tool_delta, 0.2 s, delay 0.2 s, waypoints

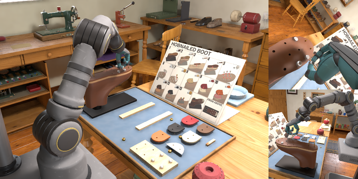R -51 408 1072, 0 100 -1, 57 1 82, 2, tips 15 28 90, 15 48 92, 6 37 55. Base. Camera 609, 0 43 90, 100 1 0

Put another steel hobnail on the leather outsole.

R540527510499500510498t500503499i501497498m500500500 B500500500
